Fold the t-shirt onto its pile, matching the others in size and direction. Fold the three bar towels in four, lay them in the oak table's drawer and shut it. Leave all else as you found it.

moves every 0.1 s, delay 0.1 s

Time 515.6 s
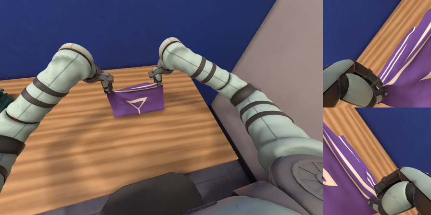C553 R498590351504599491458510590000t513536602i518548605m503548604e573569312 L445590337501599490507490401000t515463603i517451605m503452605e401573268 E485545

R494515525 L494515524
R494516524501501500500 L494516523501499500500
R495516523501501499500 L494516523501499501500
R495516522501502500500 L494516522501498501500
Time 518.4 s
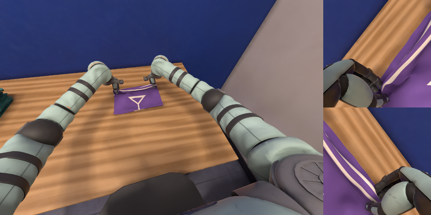C553 R491620380505599489463512592014t513526604i518553605m503553605e551575311 L438620366501599488513488402014t513474604i518447605m503447605e419575276 E485545

R500498501t500492500i500507500m500507500 L500499501t500507500i500494500m500494500
R499498501t500499500i500501500m500501500 L501499501t500502500i500498500m500498500
R499498501t500494500i500506500m500506500 L500498501t500507500i500492500m500493500
R499499501t500498500i500502500m500502500 L500498501t500501500i500498500m500498500
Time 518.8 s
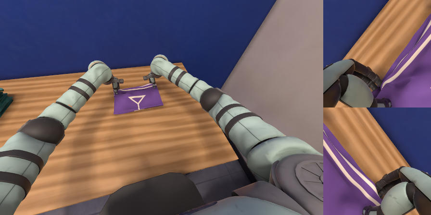C553 R490620381505599489463512592025t513521605i518558605m503558605e550574311 L438620367501599488513488402025t512480605i518442605m503442605e420574277 E485545

R499499501t500493500i500507500m500507500 L500498501t500506500i500494500m500494500
R500497501t500494500 L500497501t500505500i500495500m500495500
R500489499i500505500m500505500 L500490499m500495500
R501481496 L501481496
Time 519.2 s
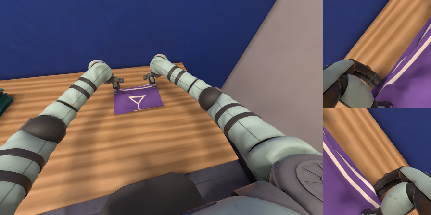C553 R490619382505599489463512592038t513514605i518565605m503565605e549573312 L438619368501599488513488402037t512485605i518436605m503436605e421573278 E485545

R502475493501499501500 L501475493502502500500
R502472490503498502500 L502472490503504500500
R503471487505496502500 L502472487505506500500
R504473485505494502500 L504473484506507500500
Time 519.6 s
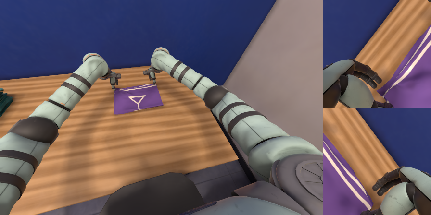C553 R491608378503600494460507591040t512513605i518566605m503566605e556572312 L438608365500600493508493401039t512486605i518435605m503435605e414574275 E485545

R504477484505494502500 L504477483506507500500
R504482485504496502500 L503482485505506500500
R502489491502498502500 L502489491
hold
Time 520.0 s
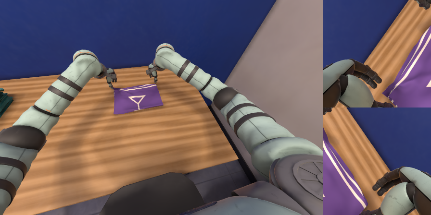C553 R492600374500600501454500589040t513513605i518566605m503566605e563573312 L440600360500600501500501400039t512486605i518435605m503435605e408576272 E485545

hold
R500499499
hold
hold
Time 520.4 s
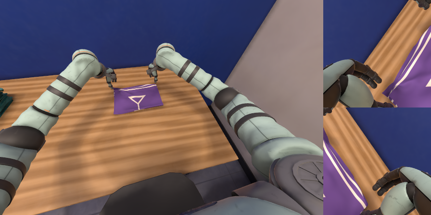C553 R492601373500600500454500589040t513513605i518566605m503566605e563573312 L440600359500600500500500400039t512486605i518435605m503435605e408576271 E485545

R507494497501498500500 L503498498500504501500
R513490495501497501500 L506499498501508501500t501502500i500498500m500498500
R517488494502496501500 L508499497501510501500t501504500i500496500m500497500
R520487493502496501500 L509499497501511501500t500502500i500498500m500499500
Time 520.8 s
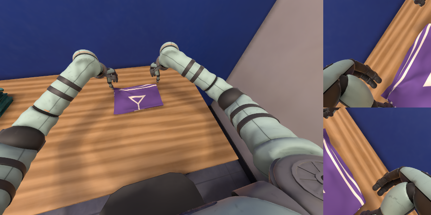C553 R497598372499600502450497587040t513513605i518566605m503566605e569573311 L442601359499600501490501401042t513488605i518433605m503433605e408576271 E485545

R522486492502495501500 L510499497501513502500t500505500i500496500m500496500
R523486492502495502500 L511500497501514502500t500502500i500498500m500498500
R525485491502495502500 L512501497500514502500t500506500i500494500m500494500
R526484490502494502500 L512502497500515502500t500502500i500498500m500498500
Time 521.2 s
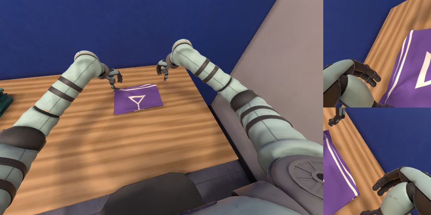C553 R507592369496600506444493583040t513513605i518566605m503566605e581572308 L447601358496600502469501405049t513491605i518430605m503430605e409576272 E485545

R527484489502494502500 L512502497501516502500t500506500i500494500m500494500
R528485489502494502500 L512503497501517502500t500502500i500498500m500498500
R529485488503493502500 L513503498501517502500t500508500i500493500m500493500
R530485487503493502500 L513503498501517502500t500507500i500494500m500493500
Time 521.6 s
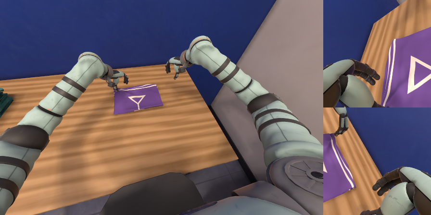C553 R519586365492599510436487576040t513513605i518566605m503566605e594570302 L452603358493600505446500416058t513496605i518425605m503425605e411576273 E485545

R530485487502492502500 L513504497502517502500m500494500
R530486487501491502500 L513505498502517502500
R529487487501491502500 L513506498502517501500
R529487486501491502500 L512507498502517501500
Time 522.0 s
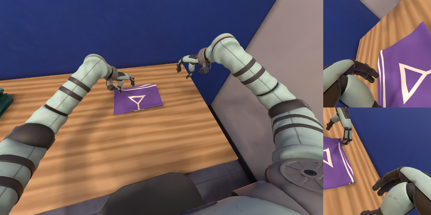C553 R532580359487598512428483567040t513513605i518566605m503566605e606567294 L458606358492599510426501433070t512502605i518420605m503419605e414577274 E485545

R528488486501491502500 L512508498502516501500
R527489486501492502500e516499483 L512508498502515501500
R526490487501492502500 L511509499502515501500
R524491487501492501500 L510509499502514501500
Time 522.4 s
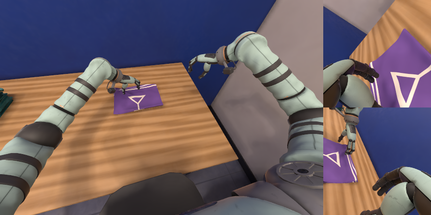C553 R544575353483598512420479557040t513513605i518566605m503566605e615565285 L463610358493599514412501453070t512502605i518420605m503419605e418577276 E485545

R522491488501493501500 L509509498502513501500
R520492488500494501500t500502500i500499500 L507509498502512501500
R518494489500495501500t500501500m500499500 L507507499501510501500
R514495491501495501500 L506505499501508501500
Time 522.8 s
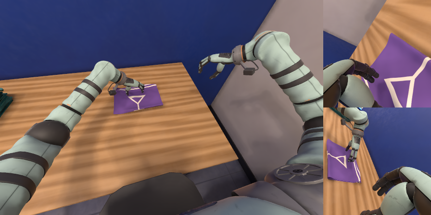C553 R553573349480597512416477548039t513514605i518565605m503566605e620564279 L467615358495598518405500470070t512502605i518420605m503419605e423577277 E485545

R508496495 L504503498
hold
L499498499500500500500
R499498498
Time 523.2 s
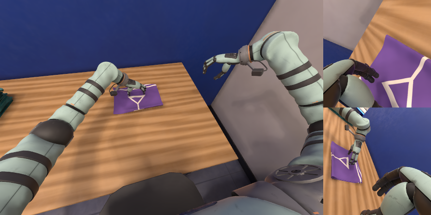C553 R555572348479597512415476546038t513514605i518565605m503565605e621564277 L468616358495598518404500474070t512502605i518420605m503419605e424577277 E485545

hold
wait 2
L498498499
hold
hold
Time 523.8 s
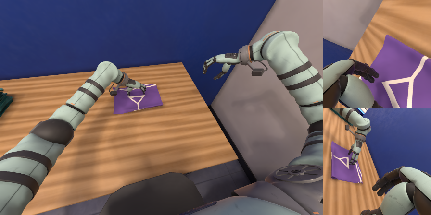C553 R555572348479597512415476546038t513514605i518565605m503565605e621564277 L468616358495598518404500474070t512502605i518420605m503419605e424577278 E485545

hold
L499502498
L499507498
L500510499
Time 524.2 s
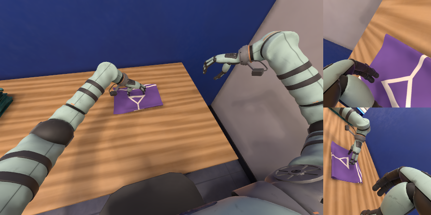C553 R555572348479597512415476546038t513514605i518565605m503565605e621564277 L468618358495598518404500474070t512502605i518420605m503419605e425578277 E485545

L500511499
L500510498
L499509498
L499505498
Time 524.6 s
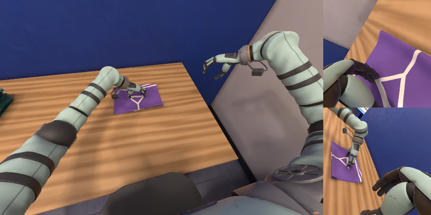C553 R555572348479597512415476546038t513514605i518565605m503565605e621564277 L468623358495598518404500474070t512502605i518420605m503419605e426580277 E485545

L499502498
hold
hold
Lt500498500i500502500m500502500
Lt500495501i500504501
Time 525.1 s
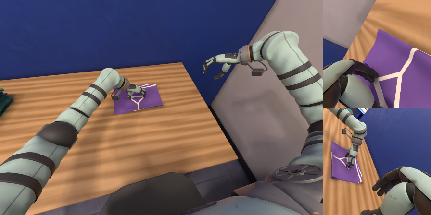C553 R555572348479597512415476546038t513514605i518565605m503565605e621564278 L468624358495598518404500474070t512502605i517419605m503420605e426580277 E485545

Lt501484501i500512501m500506500
Lt501473499i500519500m500509499
Lt502473498i500519500m500509500
Lt502478496i500517498m500509499
